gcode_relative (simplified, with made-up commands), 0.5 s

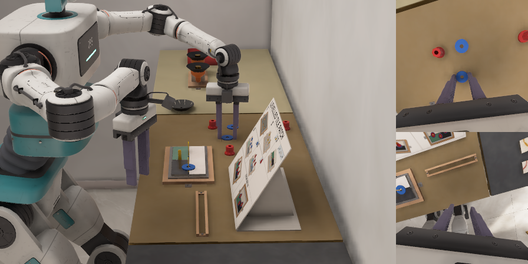R 295 -198 112, 0 0 -100, -33 -95 0, 51. L 487 299 12, 0 1 -100, 100 -1 0, 36. Base. Camera 578 -1612 822, -9 92 -39, 100 9 -1

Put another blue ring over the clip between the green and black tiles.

T2 G91 G1 X-2.4 Y-4.5 Z23.8 A0.0 B0.0 C0.0 S29.8
